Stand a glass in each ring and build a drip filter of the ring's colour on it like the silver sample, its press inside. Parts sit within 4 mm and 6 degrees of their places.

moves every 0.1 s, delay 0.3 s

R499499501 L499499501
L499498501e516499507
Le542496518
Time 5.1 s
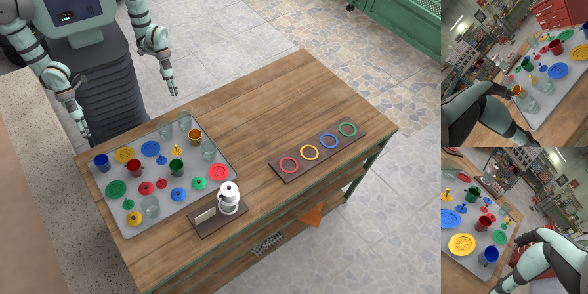C555 R376753446500600500545500411080t513490603i518589604m503590605e328755510 L449757502500600500454500589081t513510603i518411604m503410605e417760574

R500498501 L500499500e559489524
Le564481523
Le565473520
L499498501e564466516
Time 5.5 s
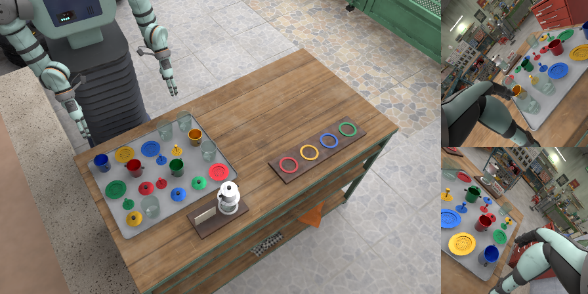C555 R376753446500600500545500411080t513490603i518589604m503590605e328755510 L449757501501600500454500589081t513510603i518411604m503410605e426759577

Le561459511
Le557453506
Le551449500
Le544446496
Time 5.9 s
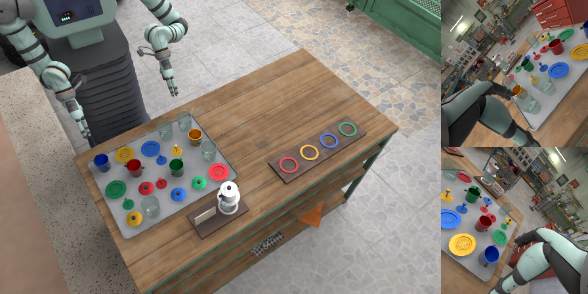C555 R376753447500600500545500411080t513490603i518589604m503590605e328755510 L449757502501600500454500589081t513510603i518411604m503410605e453749586

Le536446492
Le530447489
Le524449486
Le518452485
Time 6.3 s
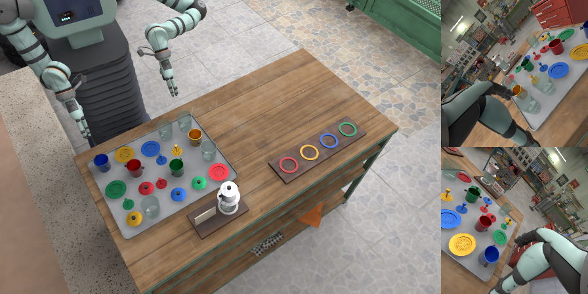C555 R376753447500600500545500411080t513490603i518589604m503590605e328755510 L449758502501600500454500589081t513510603i518411604m503410605e475727586

L499498501e512456484
Le509459484
Le506462483
Le503464481
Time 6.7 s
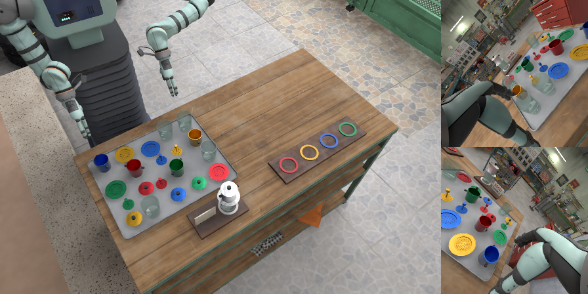C555 R376753447500600500545500411080t513490603i518589604m503590605e328755510 L449758502501600500454500589081t513510603i518411604m503410605e486705580

Le501473485
hold
hold
hold
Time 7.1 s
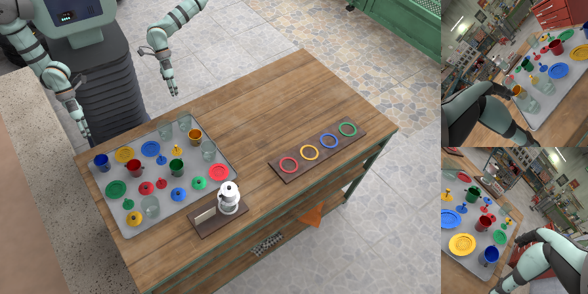C555 R376753447500600500545500411080t513490603i518589604m503590605e328755510 L449758502500600500454500589081t513510603i518411604m503410605e488689573

hold
Re493501492
hold
hold
hold
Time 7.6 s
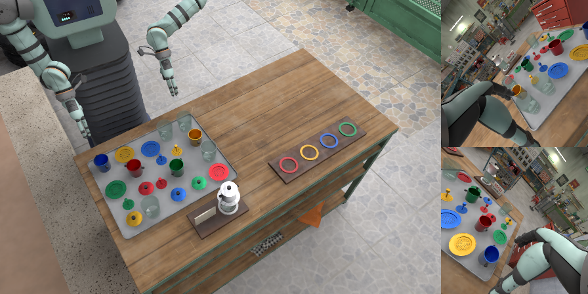C555 R376753447500600500545500411080t513490603i518589604m503590605e328755510 L449757502500600500454500589081t513510603i518411604m503410605e488686571

hold
B499502499
B498508494
B496516487
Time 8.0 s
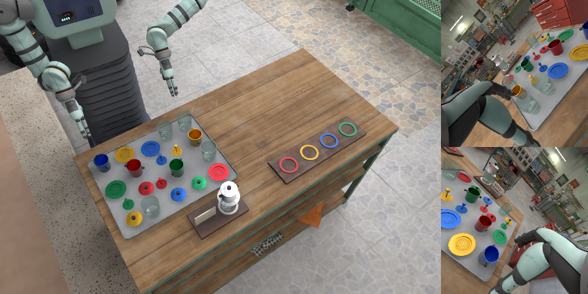C555 R376753447500600500545500411080t513490603i518589604m503590605e327756508 L449757502500600500454500589081t513510603i518411604m503410605e488686571

B493524481
B490533475
B489541470
B487547465
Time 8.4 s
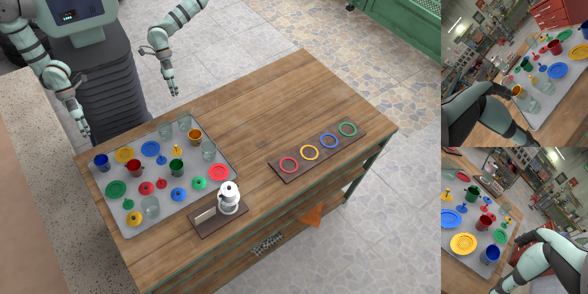C555 R376754449500600501543501410080t513490603i518589604m503590605e328756511 L450757502500600500457500590081t513510603i518411604m503410605e491686571

B486552460
B485558455
B484562453
B484564451
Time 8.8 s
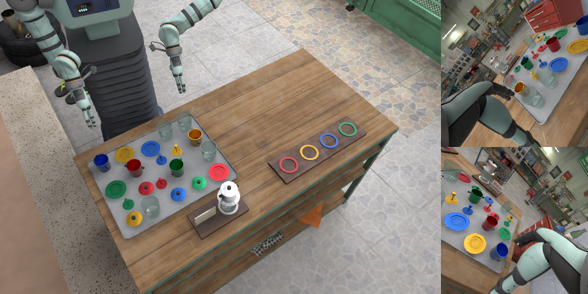C555 R380753461500600500534500406080t513490603i518589604m503590605e337756526 L459757506500600500466500594081t513510603i518411604m503410605e505686571

B483566450
B483567450
B483566450
B484564451
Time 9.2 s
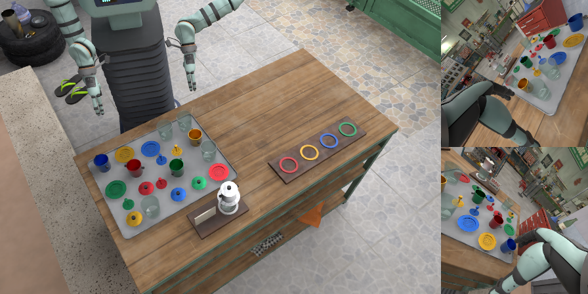C555 R387753476500600500520500402080t513490603i518589604m503590605e353755546 L472757510500600500480500598081t513510603i518411604m503410605e526686567

B484561453
B485556457
B486551461
B488546465
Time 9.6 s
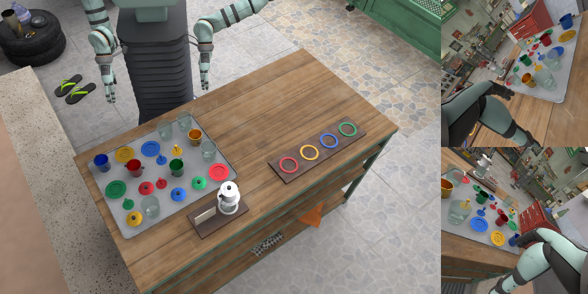C555 R397753492500600500505500400080t513490603i518589604m503590605e374755566 L486758512500600500495500600081t513510603i518411604m503410605e548686559

B490539470
B491531476
B493523483
B496515489
